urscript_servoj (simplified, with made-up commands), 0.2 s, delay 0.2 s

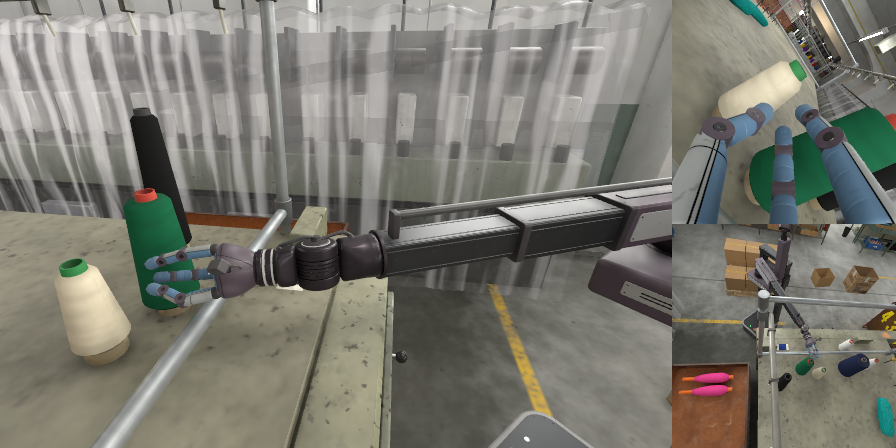R joints -70 205 236 -77 -11 144, 483 1037 1348, 52 85 -4, 79 -46 40, 22, tips 0 -20 151, 15 13 156, -15 8 155. Torso joints 879. Camera -40 1070 1660, 73 -52 -45, -58 -81 -1
servoj([-1.2163, 0.205, 0.236, -1.3447, -0.1958, 2.5103])
rq_move(215)
set_thumb([0.000, -0.020, 0.151])
set_index([0.015, 0.013, 0.156])
set_middle([-0.015, 0.008, 0.155])
set_torso([0.879])

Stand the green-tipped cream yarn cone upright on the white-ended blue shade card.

servoj([-1.1935, 0.232, 0.263, -1.3230, -0.1900, 2.6272])
rq_move(195)
set_thumb([0.000, -0.039, 0.154])
